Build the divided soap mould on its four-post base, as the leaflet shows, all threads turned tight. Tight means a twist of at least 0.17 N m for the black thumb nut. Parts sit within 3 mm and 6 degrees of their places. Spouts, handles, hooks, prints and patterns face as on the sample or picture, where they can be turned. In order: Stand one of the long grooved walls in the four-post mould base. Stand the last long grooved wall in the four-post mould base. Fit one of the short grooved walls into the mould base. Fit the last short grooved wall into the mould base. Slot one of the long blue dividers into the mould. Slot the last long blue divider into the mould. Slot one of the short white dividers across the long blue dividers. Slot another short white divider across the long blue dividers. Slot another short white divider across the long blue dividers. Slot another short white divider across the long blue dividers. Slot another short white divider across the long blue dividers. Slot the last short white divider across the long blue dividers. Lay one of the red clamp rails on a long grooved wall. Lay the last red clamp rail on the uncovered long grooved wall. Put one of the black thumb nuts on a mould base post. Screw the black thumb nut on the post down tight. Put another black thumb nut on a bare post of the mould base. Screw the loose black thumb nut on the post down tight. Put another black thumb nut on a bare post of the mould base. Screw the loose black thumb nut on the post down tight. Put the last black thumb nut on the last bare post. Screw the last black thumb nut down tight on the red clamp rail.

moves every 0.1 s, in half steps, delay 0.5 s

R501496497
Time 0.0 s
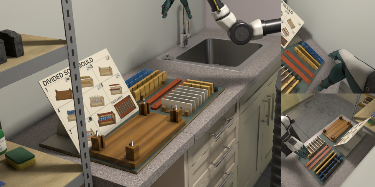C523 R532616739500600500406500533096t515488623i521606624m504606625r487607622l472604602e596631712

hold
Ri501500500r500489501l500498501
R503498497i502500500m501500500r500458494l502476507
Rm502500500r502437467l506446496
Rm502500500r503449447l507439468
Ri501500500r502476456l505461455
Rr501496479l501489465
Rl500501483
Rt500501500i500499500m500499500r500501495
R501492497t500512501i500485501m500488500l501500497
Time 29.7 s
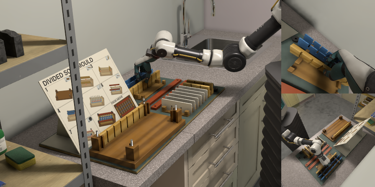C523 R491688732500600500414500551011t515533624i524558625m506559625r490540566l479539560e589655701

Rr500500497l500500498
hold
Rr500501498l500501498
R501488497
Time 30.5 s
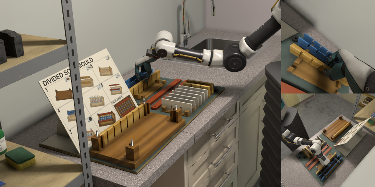C523 R491688733500600500414500551008t515535624i523558626m507558625r490540559l479539553e589655701

R519472485500470500500r500501499l500501499
R530472480500462500500
R537472475500460500500
R541474470500460500500
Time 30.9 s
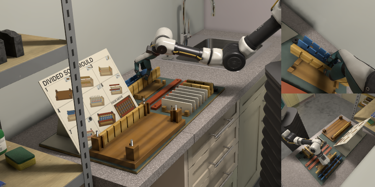C523 R492684732500600500413500549008t516535624i523558626m506558625r490541557l479541552e589655701

R544476467500460500500
R545476464500460500500
R547476463499458498500
R551476462499458498500
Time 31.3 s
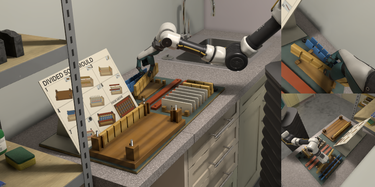C523 R496679729500600500405500530008t516535624i523558626m506558625r490542556l478542551e592656705

R553476463499460498500
R554476460498460501500
R554478460497460499500
R554478460499458498500
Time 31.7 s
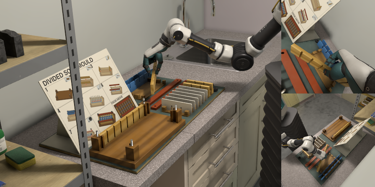C523 R504675723500600501400500502008t516535624i523558626m506558625r490542556l478542551e600658712

R553478461499458498500
R552478464500460500500
R550480464497460499500
R548480465497460499500
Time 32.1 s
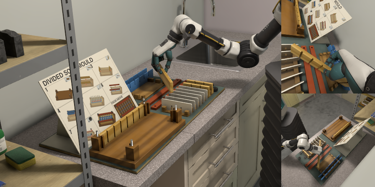C523 R515671716500600501403500474008t516535624i523558626m506558625r490542556l478542551e607658720

R544480467499460498500
R540482471500460500500
R534482474500460500500
R530482478499460498500
